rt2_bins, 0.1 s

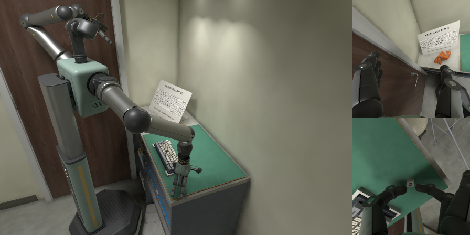R 244 -617 30, -6 -3 -100, -85 -51 6, 16, tips 0 -18 129, 23 102 129, 0 16 131, -23 102 129. L 326 243 675, 75 16 -64, -17 -89 -42, 126, tips 0 76 145, 23 -74 147, 0 -74 147, -23 -74 147. Base. Camera -322 -1169 871, 59 64 -48, 74 -67 2

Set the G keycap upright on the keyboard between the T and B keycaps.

0 128 128 126 128 128 128 223 128 128 128 128 128 128 128 128 128 128 128 128 128 128 128 128 128 128 0 128 128 128 128 128 128 128 128 128 128 128 128 128 128 128
